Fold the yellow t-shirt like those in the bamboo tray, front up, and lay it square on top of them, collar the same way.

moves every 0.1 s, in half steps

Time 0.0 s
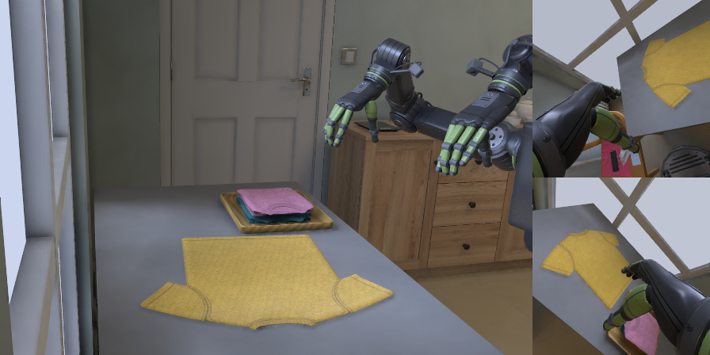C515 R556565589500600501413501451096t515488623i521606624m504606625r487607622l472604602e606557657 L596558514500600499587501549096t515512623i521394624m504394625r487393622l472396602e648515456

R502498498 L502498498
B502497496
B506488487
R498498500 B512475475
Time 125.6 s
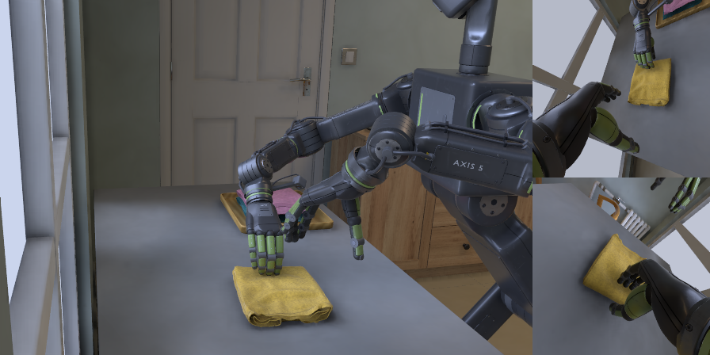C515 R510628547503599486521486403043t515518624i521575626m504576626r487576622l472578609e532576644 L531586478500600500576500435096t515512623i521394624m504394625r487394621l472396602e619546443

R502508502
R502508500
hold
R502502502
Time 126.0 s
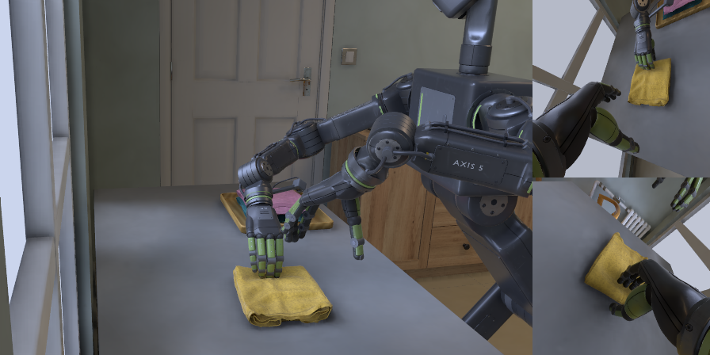C515 R510630547503599486521486403043t515518624i521575626m504576625r487576622l472578609e533577643 L531586478500600500576500435096t515512623i521394624m504394625r487394621l472396602e619546443

Rm501500500
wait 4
Ri501501499
hold
R502502502
Rm499500499
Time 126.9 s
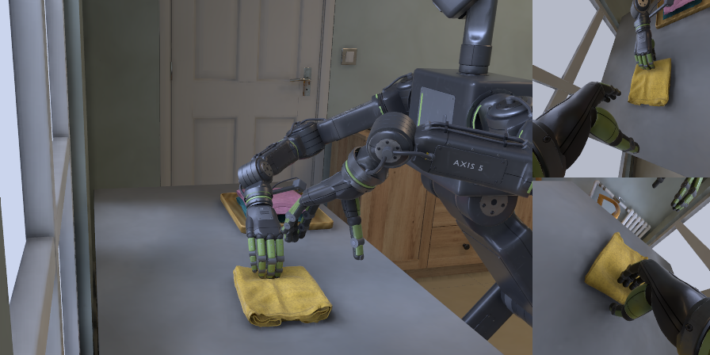C515 R510630547503599486521486403043t515518624i522576625m504576625r487576622l472578609e533577644 L531586478500600500576500435096t515512623i521394624m504394625r487394621l472396602e619546443

hold
Ri500500501
hold
Ri499500501m500500501
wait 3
R500502502
R500504502i500500499
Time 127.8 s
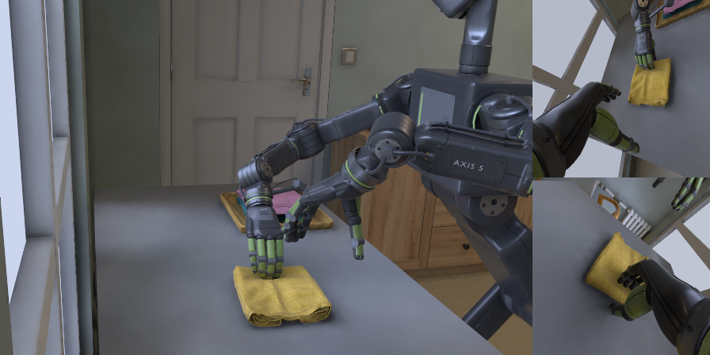C515 R510631547503599486521486403043t515518624i521576626m504576625r487576622l472578609e533577644 L531586478500600500576500435096t515512623i521394624m504394625r487394621l472396602e619546443

R502504502
Rm501500500
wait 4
Ri501499501
hold
Rt499500500
Rm499500500r500501500
hold
hold
Ri499500500
hold
Rm500500501
hold
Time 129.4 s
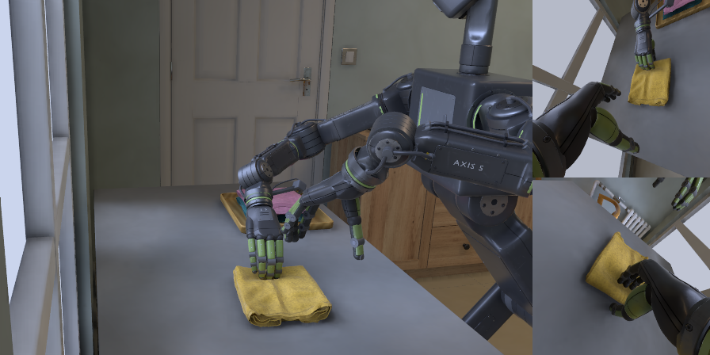C515 R510631547503599486521486403043t515518624i521576626m504576625r487577622l472578609e533577643 L531586478500600500576500435096t515512623i521394624m504394625r487394621l472396602e619546443

Rr500499500
Ri500500499
Rt500501500
hold
hold
Rm501501500
hold
Ri501499501
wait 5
Ri499500500m499500500
hold
hold
hold
hold
Rt500499500
Rt500499500
hold
Ri500500499m501501500
hold
Rr500501500
Ri501500500
hold
hold
hold
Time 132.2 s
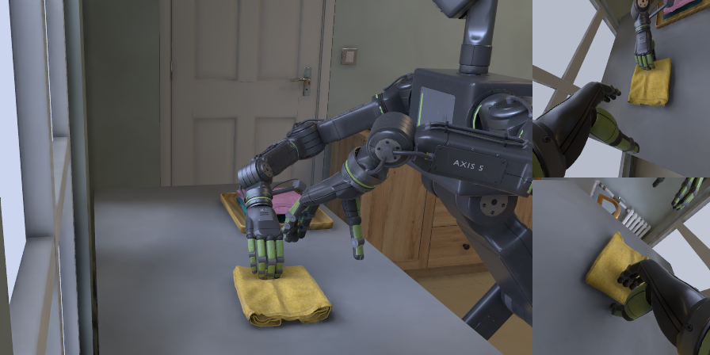C515 R510631547503599486521486403043t515518624i522576625m504576625r487577622l472578609e533577643 L531586478500600500576500435096t515512623i521394624m504394625r487394621l472396602e619546443

hold
Ri499500501m499500500r500499500
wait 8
Rm501500501r501500500
Ri501500500
Rt501499500
hold
Ri500500499r499500500
hold
hold
Rm499500500
hold
Ri499500501
Rt500500501
Rm500501500
hold
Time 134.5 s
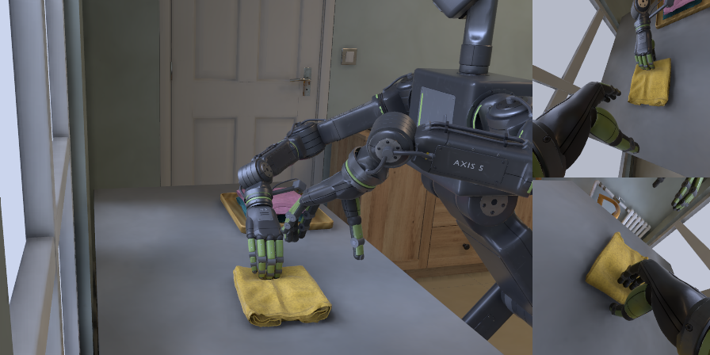C515 R510631547503599486521486403043t515518625i521576626m504576625r487576622l472578609e533577643 L531586478500600500576500435096t515512623i521394624m504394625r487394621l472396602e619546443

Rt500499500
Ri500499500
hold
hold
Ri501500500
hold
hold
R502504502
hold
Rt500499499
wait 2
R502502502498500500500t500501500i500499500r500494500l500494500
R502502502494500500500t500505500i500497500m500499500
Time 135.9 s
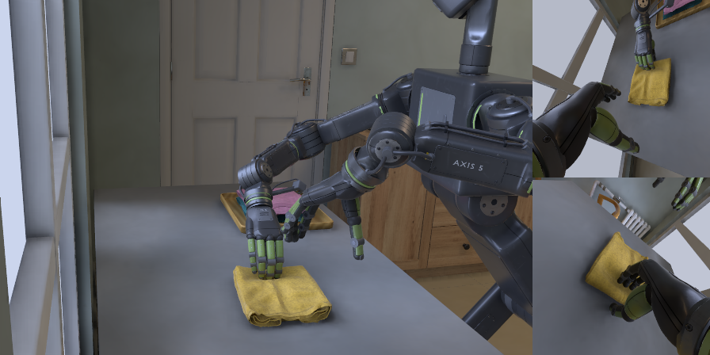C515 R510631547503599485521485403043t515518624i521575626m504576625r487575622l472577609e533577644 L531586478500600500576500435096t515512623i521394624m504394625r487394621l472396602e619546443

R502502500494500500500t501511499i499494499m500497499
R502502498496500498500l500498500
R502502498496500498500t501512498i500492499m500496500r500497500l500498500
R502502498496500500500t500510498i500492499m500496500r500497500l500497500
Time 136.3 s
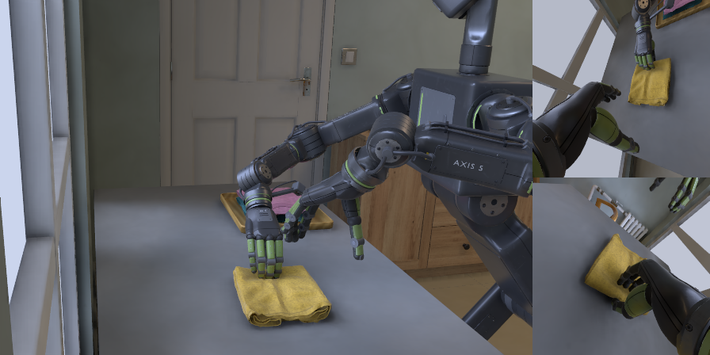C515 R510631546504598482520482404030t516527623i521571625m504573624r487570622l472572609e534579644 L531586478500600500576500435096t515512623i521394624m504394625r487394621l472396602e619546443

R502500500496500500500t500509498i500493499m500496500r500497500l500497500
R502500500496500500500t500506499i500493499m500496500r500496500l500496500
R502502500496500500500t500505499i500494499m500496500r500496500l500496500
R502502498494500500500i500495499m500496499r500496500l500496500
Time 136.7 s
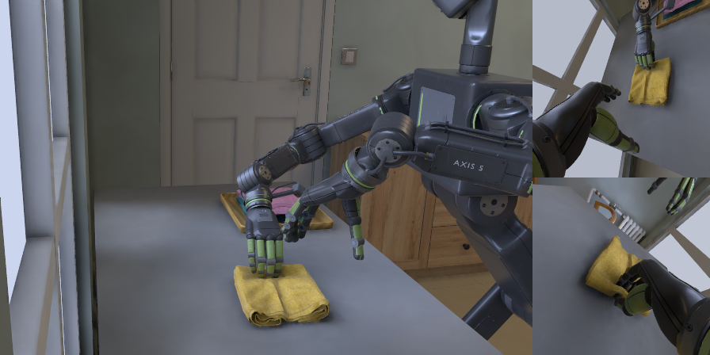C515 R510631545504598478520478405013t516538621i521563624m504567624r487565622l472567610e535580644 L531586478500600500576500435096t515512623i521394624m504394625r487394621l472396602e619546443

R502500498494500498500t500504499i500495499m500496499r500496500l500496500
R502500500492500497500i500495499
R502500500492500497500t500504499m500497500
R502502500490502499500i500496499r500498500l501499500
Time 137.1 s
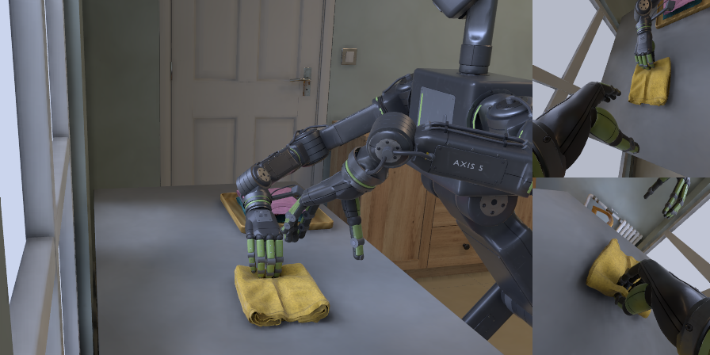C515 R510631544506596473520472406008t516539621i521560624m504564624r487562622l472563609e536582644 L531586478500600500576500435096t515512623i521394624m504394625r487394621l472396602e619546443

R502502498490500499500t501504499m500497500l501498500
R502500500488500497500t501504499i500496499r500498500
R502500500488500497500
R502500500490500497500t501505499m500498500r500499500l500499500
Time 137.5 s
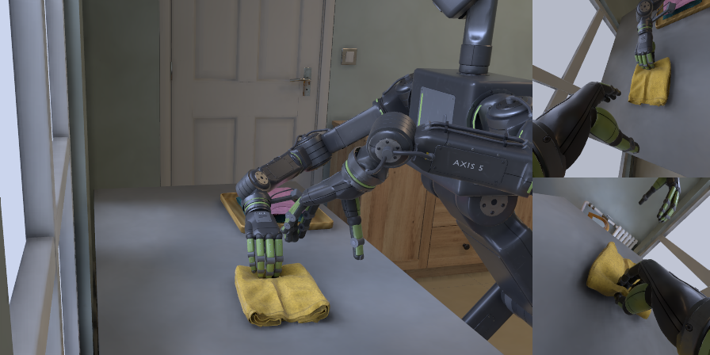C515 R511631543507594466519466408005t516540621i521559624m504562624r487560622l473561609e538586645 L531586478500600500576500435096t515512623i521394624m504394625r487394621l472396602e619546443

Ri499496499r500499500
Rm500498500r500498500l500499500
R502500500t501505499l500498500
Ri500495499
Rt501506498m500498499r500499500
Ri500494499m500497500r500498500l500499500
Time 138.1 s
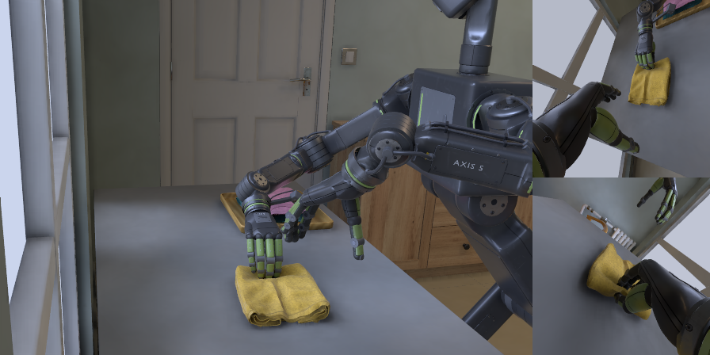C515 R511631543508593463519463409004t516541622i521558624m504560624r487558622l473559609e539587645 L531586478500600500576500435096t515512623i521394624m504394625r487394621l472396602e619546443

Rt501507498
Rl500499500
Rt501508497i500494498m500497499r500498500l500498500
Ri500493498
hold
hold
Rm500497499r500498499
hold
Rt501509497
hold
hold
Rl500499500
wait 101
R502496502
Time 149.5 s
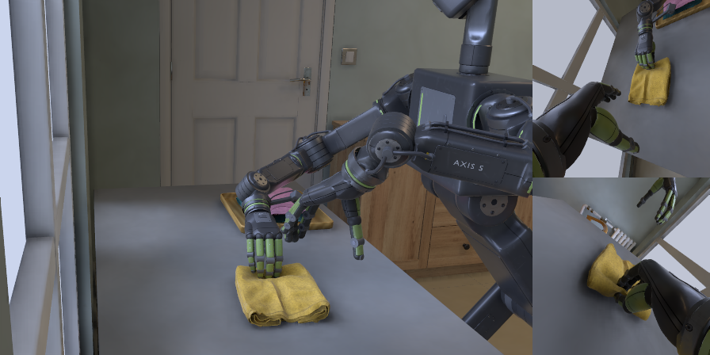C515 R511631543508593463519462409002t515541622i521557625m504558624r487555622l472556609e539587645 L531586478500600500576500435096t515512623i521394624m504394625r487394621l472396602e619546443

R502490502
R502486502e492488503
R502484500
R502480500
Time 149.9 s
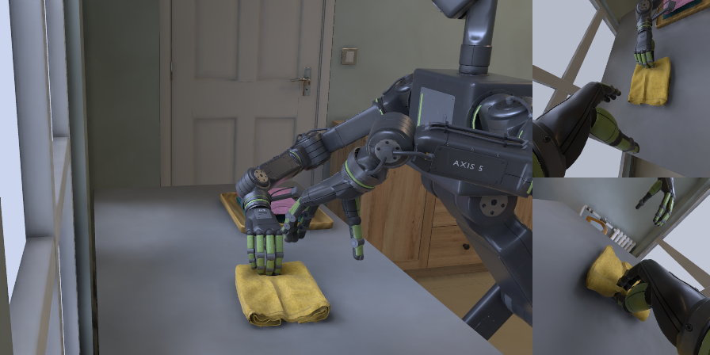C515 R511628543508593464519463409002t516541622i521557625m504558624r487555621l472556609e538585645 L531586478500600500576500435096t515512623i521394624m504394625r487394621l472396602e619546443

R502476500i499493498
R500474500
R502472498502500500500t501509497
R502470496m500497500r500499500
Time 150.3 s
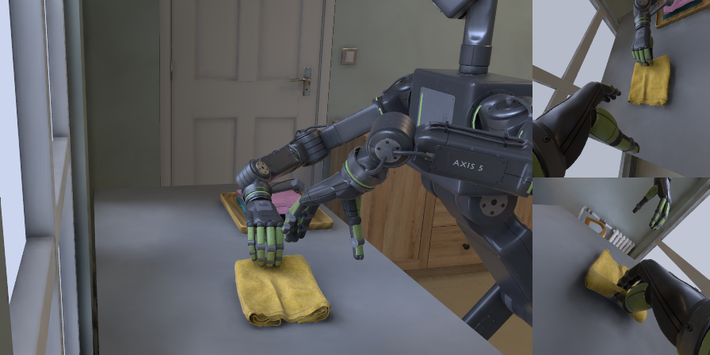C515 R511623542508593464519464409002t515541622i521557625m504557624r487554621l472556609e536582646 L531586478500600500576500435096t515512623i521394624m504394625r487394621l472396602e619546443

R502466496502500502500t501510497
R504464494504500502500i500492497r500498500l500499500
R505460490506500500500m501497499
R505456486506500500500t501511496l500499500
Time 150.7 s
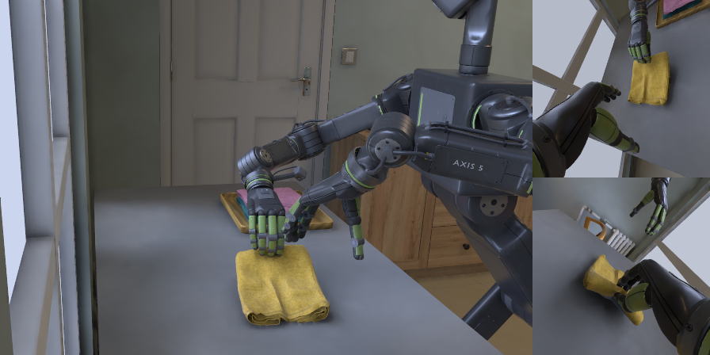C515 R511616540507594467519467408001t516541623i521557625m504556625r487553621l472555609e534578645 L531586478500600500576500435096t515512623i521394624m504394625r487394621l472396602e619546443

R505454482508500503500
R505454482510500503500
R507452483510500501500e478456478
R507454483510500501500
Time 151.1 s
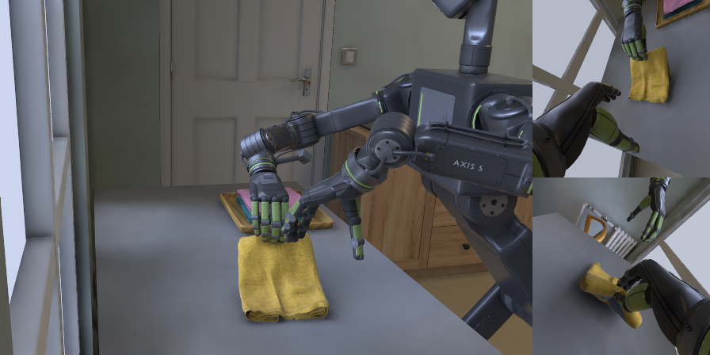C515 R512607537506596473520473406001t516541623i521557625m504556625r487553621l472554609e529570641 L531586478500600500576500435096t515512623i521394624m504394625r487394621l472396602e619546443

R505456484510500503500
R505458486508500503500
R505460486508498503500
R505462486508498503500
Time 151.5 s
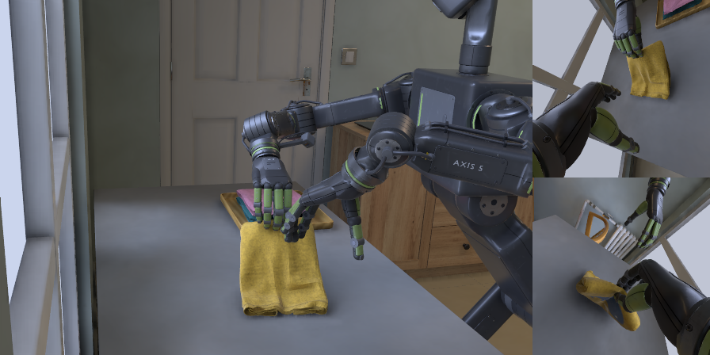C515 R512598533504598481521480404001t516541623i521557625m504556625r487553621l472554609e526563637 L531586478500600500576500435096t515512623i521394624m504394625r487394621l472396602e619546443

R505464488508500503500
R505466490508500501500
R505468490508500501500
R505472492508500503500
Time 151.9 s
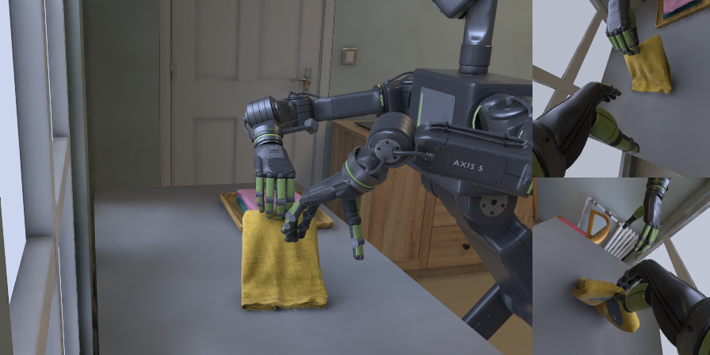C515 R513591530503599487521486403001t516541623i521557625m504556625r487553621l472554609e524557632 L531586478500600500576500435096t515512623i521394624m504394625r487394621l472396602e619546443

R503474492508500503500
R502478494506500502500
R504480494504500500500
hold
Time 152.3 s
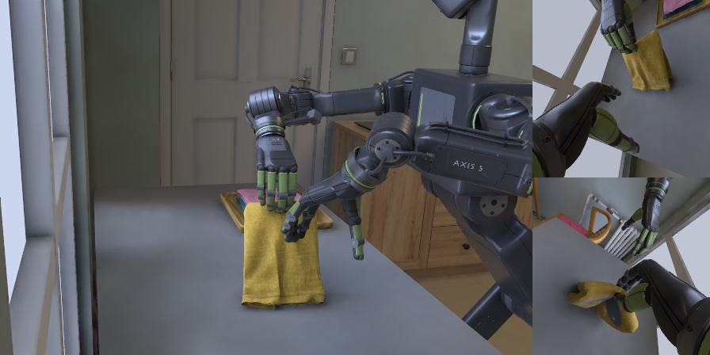C515 R513587529502600491521491403001t516541623i521557625m504556625r487553621l472554609e524553628 L531586478500600500576500435096t515512623i521394624m504394625r487394621l472396602e619546443

hold
hold
hold
R502496502
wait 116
R502492502502500502500
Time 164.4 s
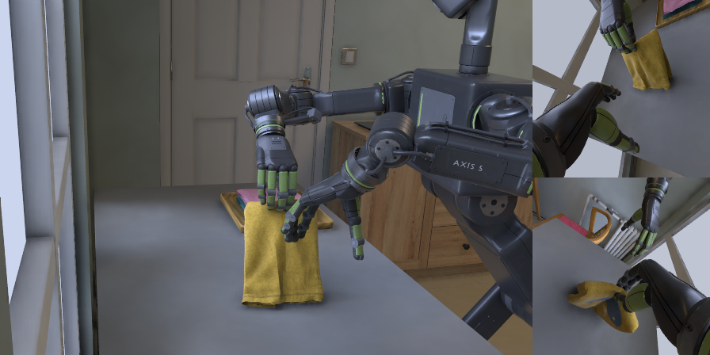C515 R513587529502600491521491403001t516541623i521557625m504556625r487553621l472554609e524552628 L531586478500600500576500435096t515512623i521394624m504394625r487394621l472396602e619546443

R502486504
R502484504502500500500
R502484504
R502482504502500500500
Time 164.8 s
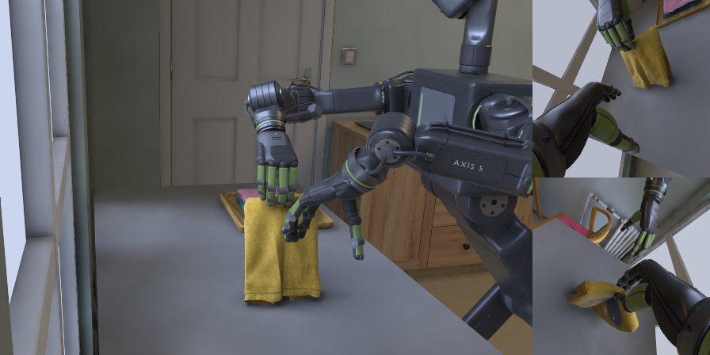C515 R513585529502600492521492402001t516541623i521557625m504556625r487553621l472554609e523550628 L531586478500600500576500435096t515512623i521394624m504394625r487394621l472396602e619546443

R502482504
R502482504502500500500
R504482506e498478500
R504480506502500502500e498480498
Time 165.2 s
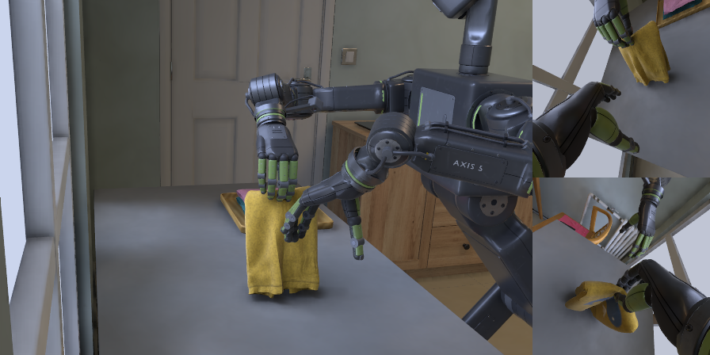C515 R513581529502600494521494402001t516541623i521557625m504556625r487553621l472554609e523547627 L531586478500600500576500435096t515512623i521394624m504394625r487394621l472396602e619546443

R501480508504502502500
R501480508
R501482508502500500500
R501482510502500500500
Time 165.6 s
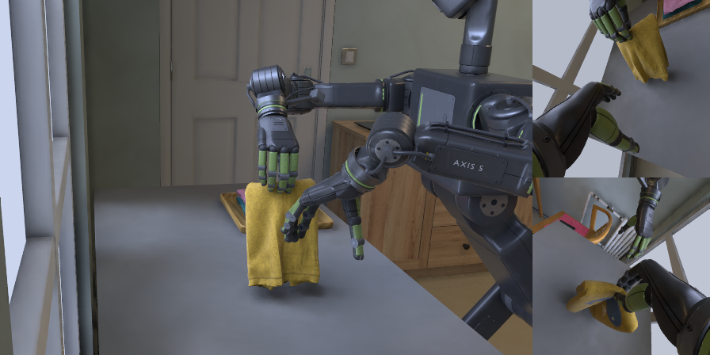C515 R513578531501600496520496402001t516541623i521557625m504556625r487553621l472554609e523545628 L531586478500600500576500435096t515512623i521394624m504394625r487394621l472396602e619546443

R501482510504500500500
R501484510
R501484510504502500500
R501486512
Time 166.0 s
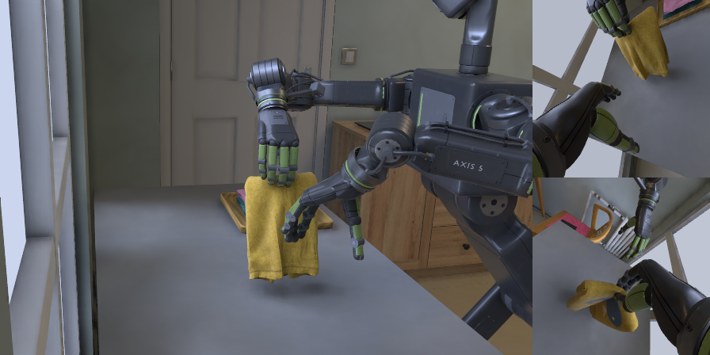C515 R513575532501600499519499402001t516541623i521557625m504556625r487553621l472554609e523542628 L531586478500600500576500435096t515512623i521394624m504394625r487394621l472396602e619546443

R501488512504502502500
R499490512504502502500
R499490514504506500500
R501490516504510500500
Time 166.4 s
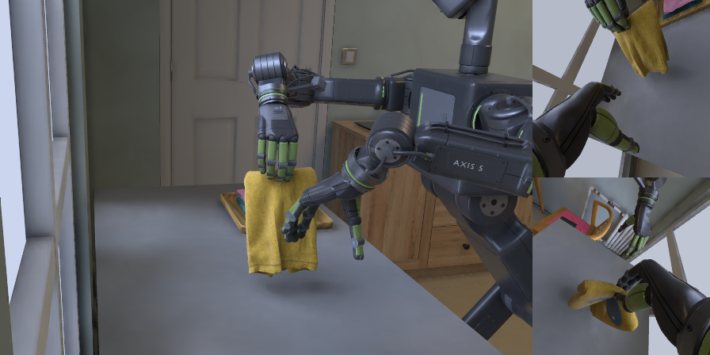C515 R513573534500600501518501402001t516541623i521557625m504556625r487553621l472554609e523540629 L531586478500600500576500435096t515512623i521394624m504394625r487394621l472396602e619546443

R501490518504512500500
R500492520504516500500
R498492522504520500500
R498490524504524500500
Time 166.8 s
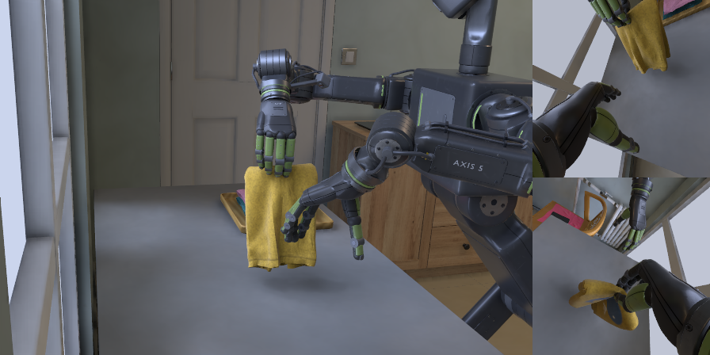C515 R512571539500600504505504400001t516541623i521557625m504556625r487553621l472554609e523538633 L531586478500600500576500435096t515512623i521394624m504394625r487394621l472396602e619546443

R496490526506528500500
R498492526506530500500e504476524
R498494528504532500500e504474524
R498494530504534498500
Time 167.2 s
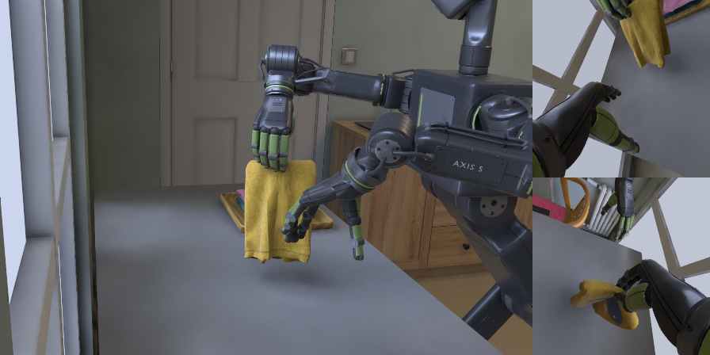C515 R511570544501600508483508402001t515541623i521557625m504556625r487553621l472554609e524533638 L531586478500600500576500435096t515512623i521394624m504394625r487394621l472396602e619546443

R496492530504536498500
R496494530504536498500i499492498
R496494532504536498500
R497494532506536498500
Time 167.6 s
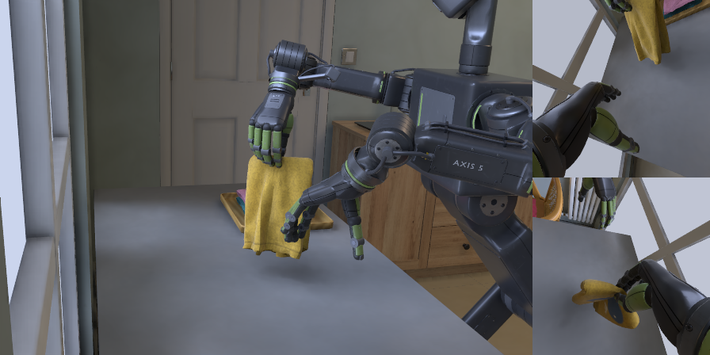C515 R510569549504599510460511409001t515541623i521557625m504556625r487553621l472554609e525530643 L531586478500600500576500435096t515512623i521394624m504394625r487394621l472396602e619546443

R497494532504536498500i500491497m500497499r500499500l500499500
R497494532502534498500t502512496
R496494532502532496500
R496494532502532496500
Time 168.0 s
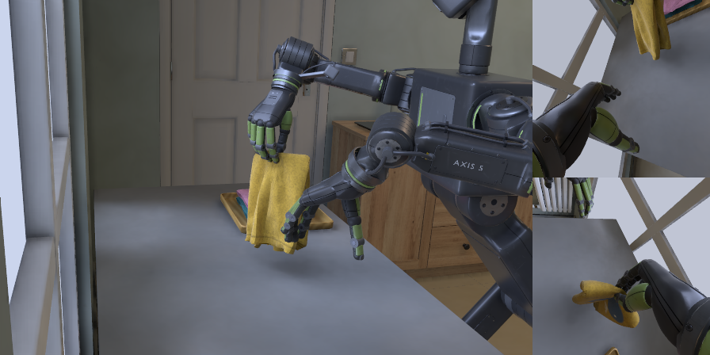C515 R509568557509599510436514424001t515540623i521556625m504556625r487552622l472553609e526527647 L531586478500600500576500435096t515512623i521394624m504394625r487394621l472396602e619546443

R496496532502534496500m500496499r501499500l500499500
R496496532502534496500i499491497e507482513
R495494534502536496500m500496498r500499500
R497494534502536494500t502513495r500499500
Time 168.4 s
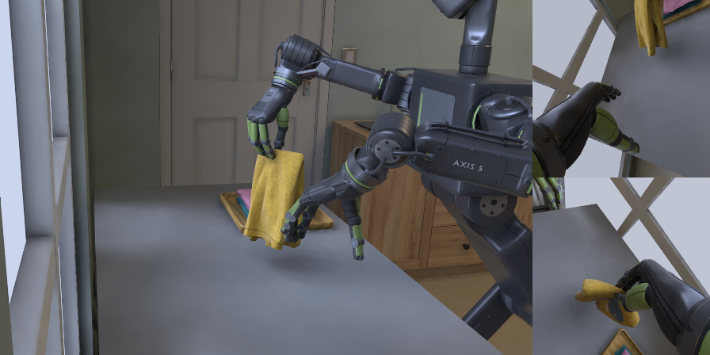C515 R508568563515599509419517444001t515540623i521556626m504556625r488551622l472553609e527524650 L531586478500600500576500435096t515512623i521394624m504394625r487394621l472396602e619546443

R497494536502536494500
R495496536504536494500
R495496536504538496500
R497496536502538496500
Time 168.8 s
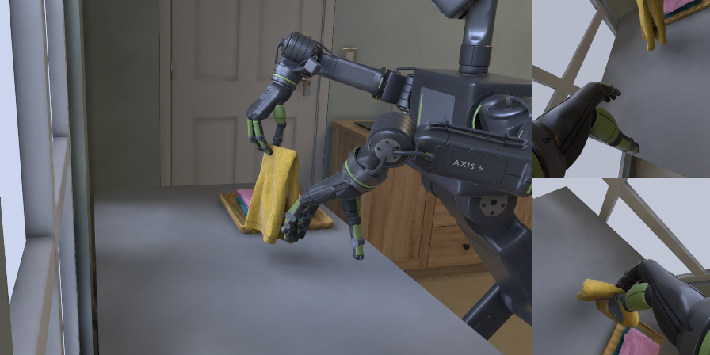C515 R507567570520598506408521468001t515540623i521556626m504556625r488551622l472552609e529522652 L531586478500600500576500435096t515512623i521394624m504394625r487394621l472396602e619546443

R497496536502536496500
R499496534502534496500
R499496534502534496500
R501496534500534496500
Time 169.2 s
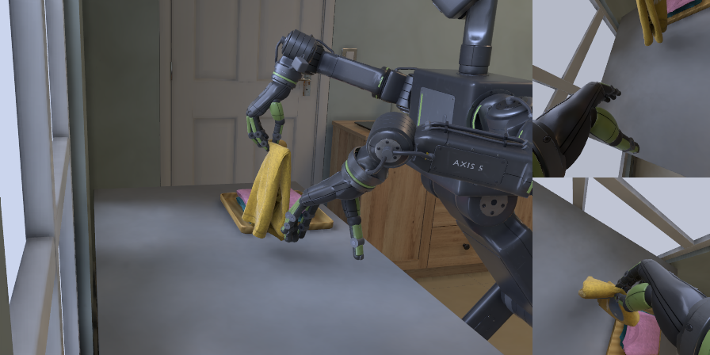C515 R507567577524597501403524494001t514540623i521556626m504556625r488551622l472552609e530521655 L531586478500600500576500435096t515512623i521394624m504394625r487394621l472396602e619546443

R501496534500534498500
R503498532502532498500
R505498533502530498500e507488511
R506498531500530498500
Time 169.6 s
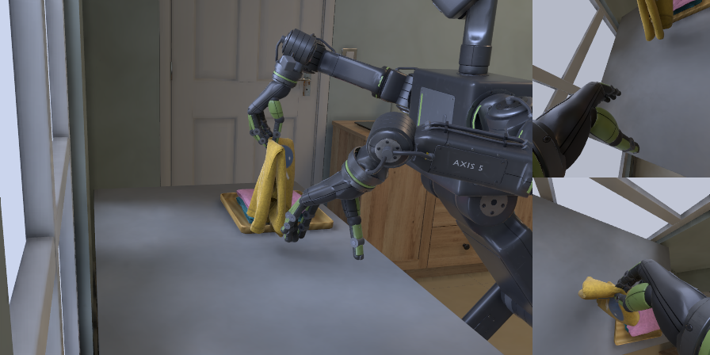C515 R507566583525597496404525515001t514540623i521556626m504556625r488551622l472552609e531520658 L531586478500600500576500435096t515512623i521394624m504394625r487394621l472396602e619546443

R505496533500530498500
R508498531502528498500
R510498531502526498500
R512496531500526498500
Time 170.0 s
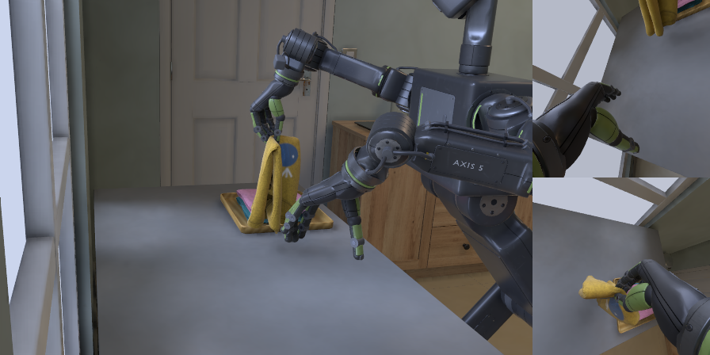C515 R508566589525597491410526535001t514540623i521556626m504556625r488551622l472552609e532519661 L531586478500600500576500435096t515512623i521394624m504394625r487394621l472396602e619546443

R512496531500526498500e513484517
R512498531500526498500e517474517
R514498531500526498500
R516498531500524500500
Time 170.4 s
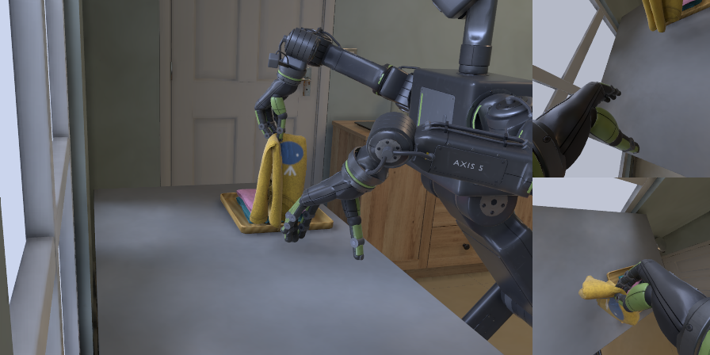C515 R511566596523596486421527554001t514540623i521556626m504556625r488551622l472552609e535516664 L531586478500600500576500435096t515512623i521394624m504394625r487394621l472396602e619546443

R514498531500522500500e515488519
R514498529498522498500e519478518
R516496527498522498500e517484517
R516496529500522500500
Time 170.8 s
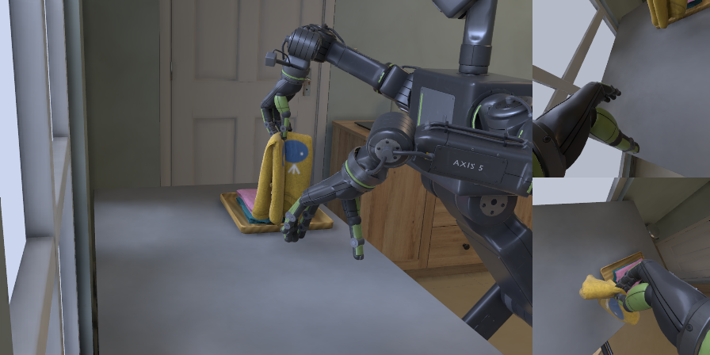C515 R513566601521596481431528567001t514540623i521556626m504556625r488551622l472552609e539513669 L531586478500600500576500435096t515512623i521394624m504394625r487394621l472396602e619546443

R516498529500520500500
R516498527500520498500e515490517
R516498525498518498500e521480516
R516498525498518500500e519486518
